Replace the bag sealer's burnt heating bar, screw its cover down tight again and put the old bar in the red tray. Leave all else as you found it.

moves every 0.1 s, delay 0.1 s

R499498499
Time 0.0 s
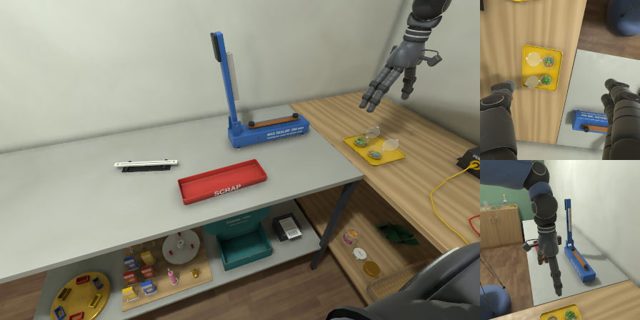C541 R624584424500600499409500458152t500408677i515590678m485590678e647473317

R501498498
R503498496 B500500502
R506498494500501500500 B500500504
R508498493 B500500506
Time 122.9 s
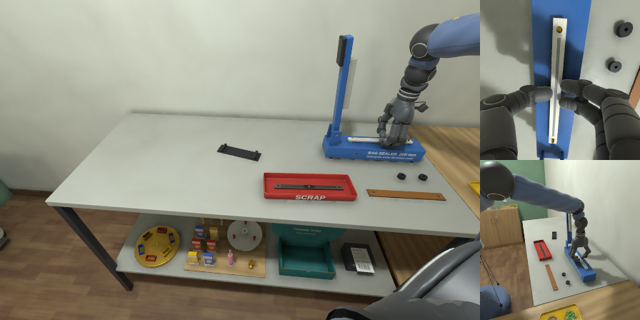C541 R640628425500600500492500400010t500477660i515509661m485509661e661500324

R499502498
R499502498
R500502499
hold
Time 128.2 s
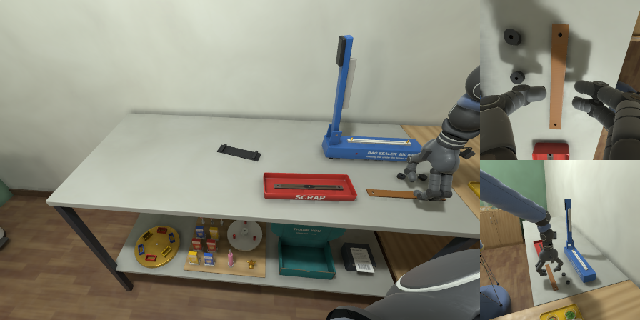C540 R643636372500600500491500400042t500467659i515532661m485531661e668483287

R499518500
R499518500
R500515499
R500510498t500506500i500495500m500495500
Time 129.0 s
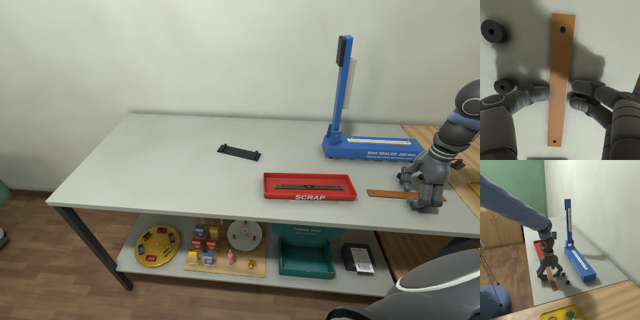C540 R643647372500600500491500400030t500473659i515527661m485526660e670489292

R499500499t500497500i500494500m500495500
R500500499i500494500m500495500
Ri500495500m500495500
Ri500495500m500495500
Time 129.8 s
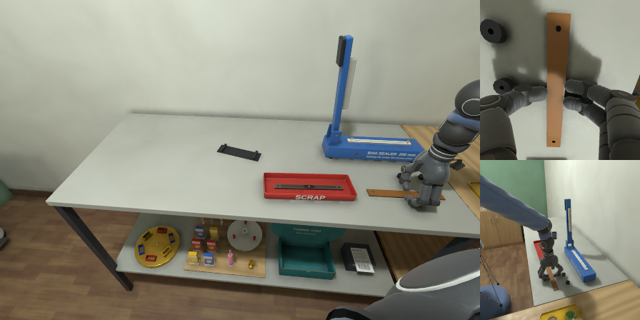C540 R643647372500600500491500400024t500469659i515516660m485516660e670490292

hold
Rt500507499i500496499m500497499
Rm500496499
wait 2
R499494499
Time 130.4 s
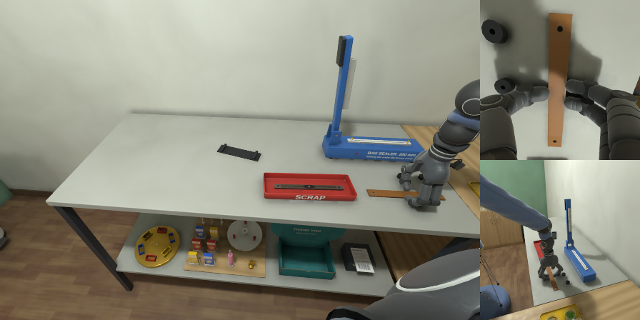C540 R643647372501600500491500400022t500472659i515517661m485517660e670490292

R499486499
R499475499
R499465498t500505497i500495497m500496498
R499458499
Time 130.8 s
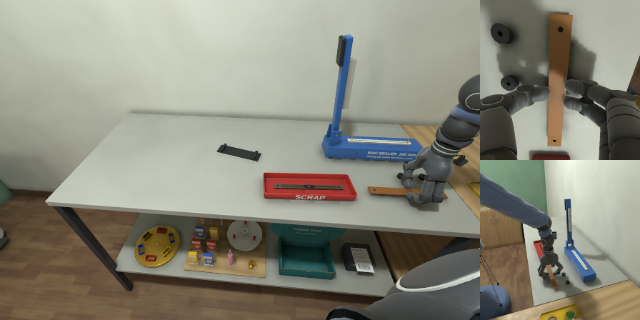C540 R643642372500600500491500400022t500473660i515517661m485517660e669486289

R499457503t500506497i500494497m500495498
R499462513
R498470524t500508497m500494498
R497483534
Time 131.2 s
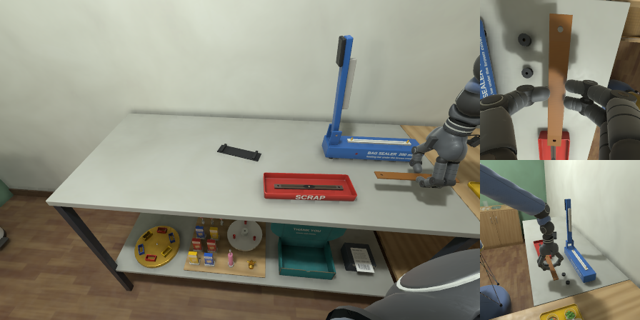C540 R643626374501600501491501400022t500473660i515517661m485517660e665478285

R496494539
R496499541
R495501542
R496501542
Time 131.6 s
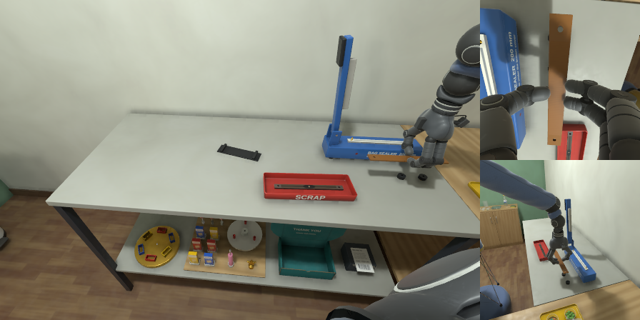C540 R642621389500600500492500400021t500473660i515517661m485517661e663481296

R496501542501501500500
R496501541
R496500538
R497500530
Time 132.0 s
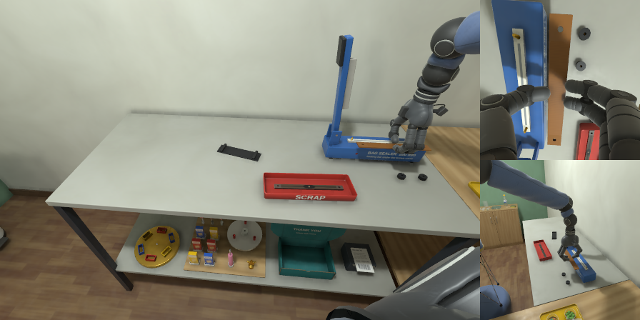C541 R640622410500600499491499400021t500473660i515517661m485517661e661488312

R498499520
R498498510
R499498502
Rt500508495i500494497
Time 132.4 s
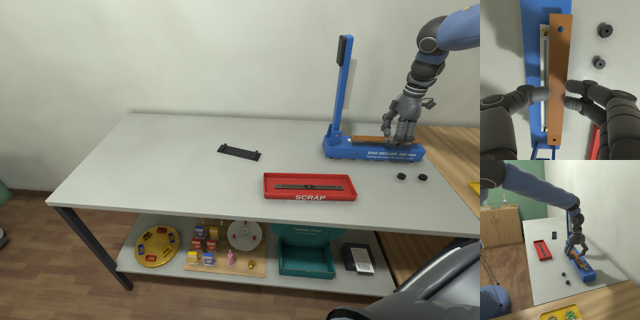C541 R640622419500600500491500400021t500473660i515517661m485517661e658490319

hold
R499498500
R500499507
R501500514
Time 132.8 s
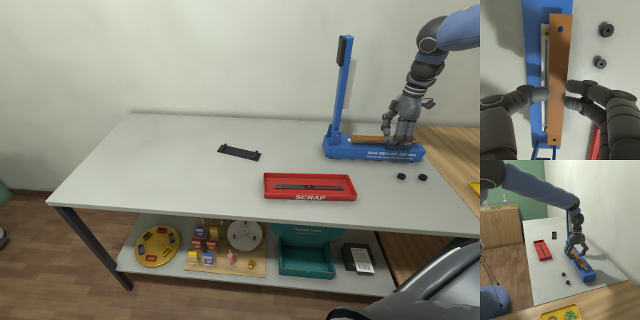C541 R640622420500600500491500400021t500473660i515517661m485517661e658491320

R500503513
R500505509
hold
hold
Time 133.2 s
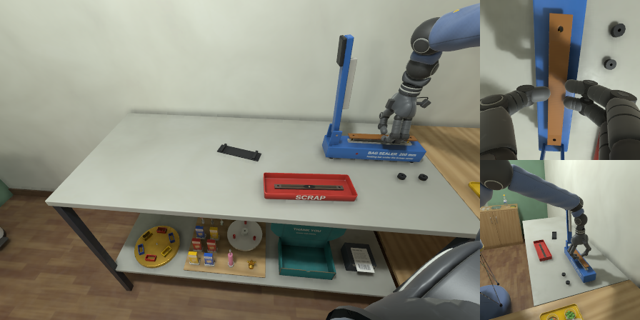C541 R640625425500600500491500400021t500473660i515517661m485517661e656492324

hold
R499498499
hold
R500501499
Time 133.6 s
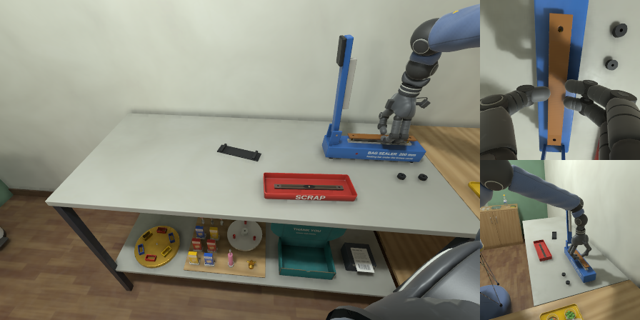C541 R640625426500600500491500400021t500473660i515517661m485517661e656493325

R500503499
R499504499
R499503499
R499503498
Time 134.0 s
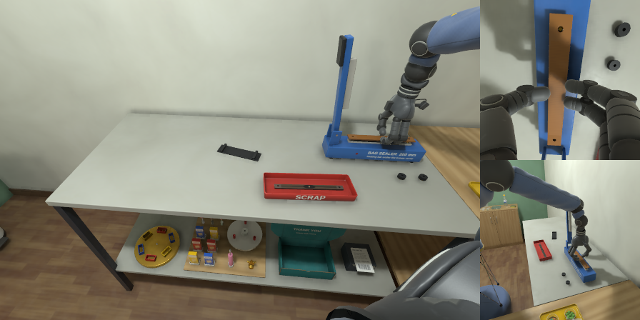C541 R640626426500600500491500400021t500473660i515517661m485517661e657494325

R499503498
R499504499
R499503499
R499501499
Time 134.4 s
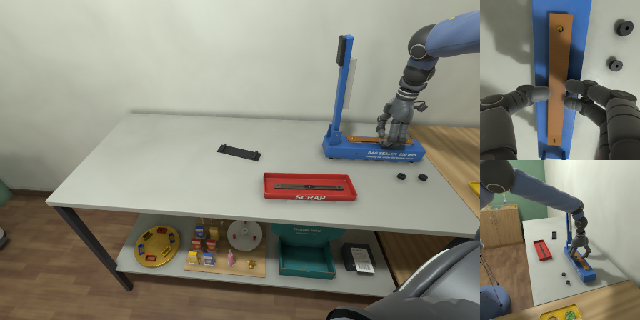C541 R640629426500600500491500400022t500473660i515517661m485517661e657495326

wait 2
Rt500504498i500497499m500497499
R499498499t500499500i500499500m500499500
Rt500498500i500502500m500502500
Rt500497500i500503500m500503500
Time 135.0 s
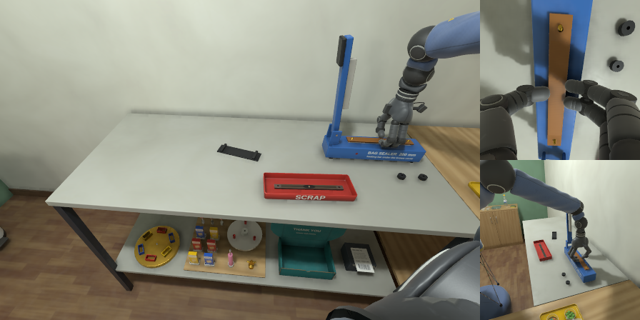C541 R640629426500600500491500400022t500473659i515517661m485517661e657495326

R500498498t500496500i500505500m500505500
Rt500492500i500513500m500513500
Rt500494500i500513499m500512499
Rt500498499
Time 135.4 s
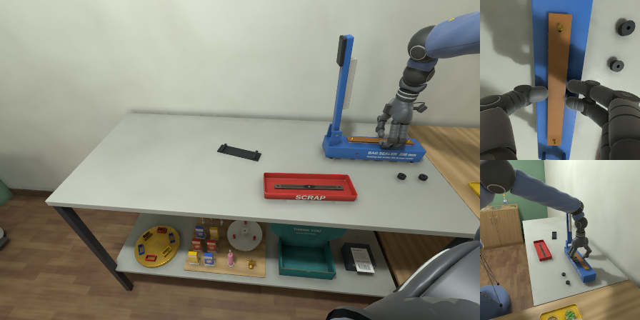C541 R640629426500600500491500400032t500468659i515522661m485522661e657495326

R499493499t500501499i500504499
R500485498t500502500i500501500
R502477495
R506472490t500501500
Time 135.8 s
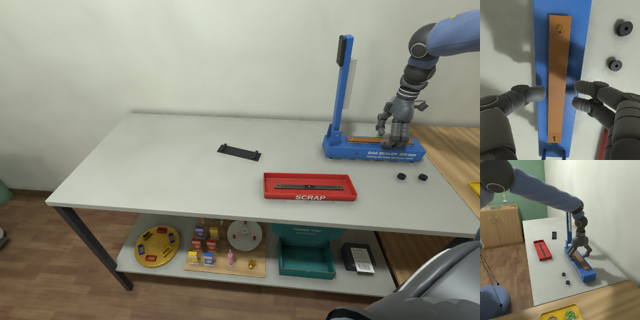C541 R640627426500600500491500400043t500466658i515532660m485531660e657494325

R508473487
R507479488
R505487491
hold
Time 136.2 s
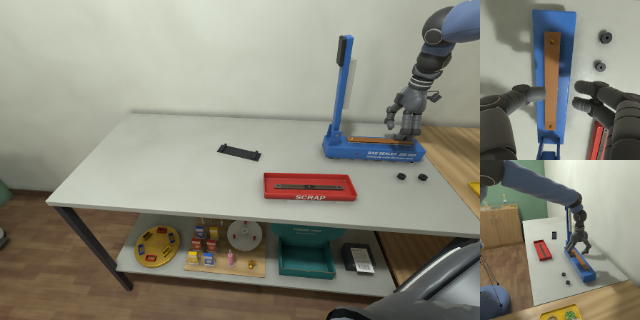C541 R643617422500600501491501400042t500467659i515532660m485531660e658488319

hold
R500498499
hold
hold
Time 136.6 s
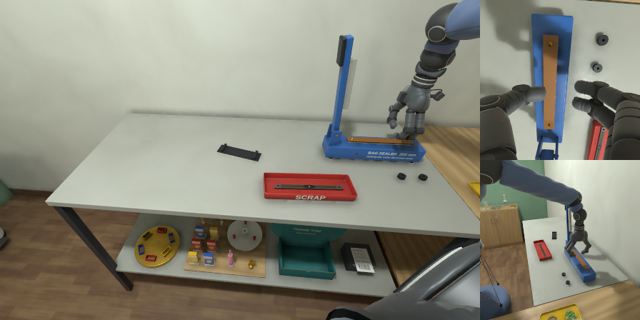C541 R644615421500600500491500400042t500467659i515532660m485531660e657487318

hold
R499498498
hold
hold
R500498498
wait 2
Rt500494507i500507507m500507507
Rt500476518i500525517m500525517
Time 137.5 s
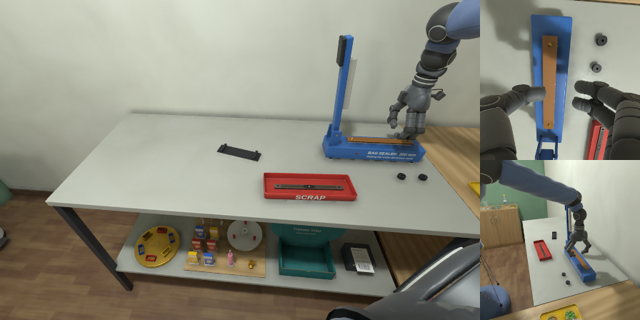C541 R644615421500600500491500400042t500467659i515532660m485531660e657487317

Rt500455519i500545518m500546518
Rt500456511i500549510m500549510
Rt500465501
Ri500516498m500516498
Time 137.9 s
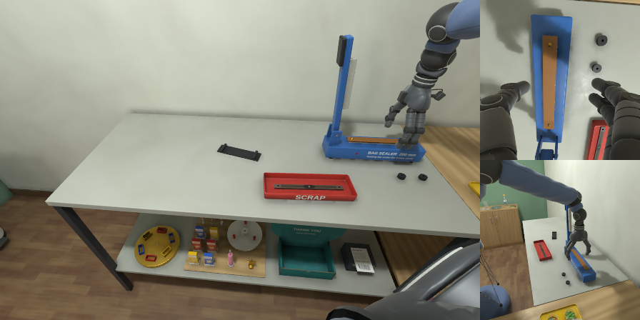C541 R644615421500600500491500400126t500426679i515575680m485575679e657487317

Rt500491498m500505499
Rm500502500
Rt500504500i500496500m500495500
R500498497500498500500t500512500i500488500m500487500
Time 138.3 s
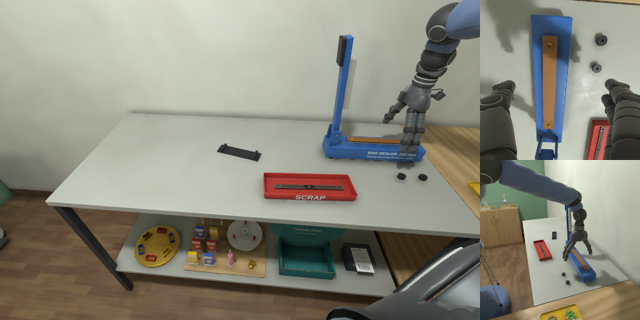C541 R644615421500600500491500400152t500408677i515590678m485591678e657487317

R501498496500496500500t500512500i500488500
R502498495500494500500t500510500i500489500m500489500
R503499493500492500500t500507500i500489500m500488500
R505499492500490500500t500506500i500489500m500488500
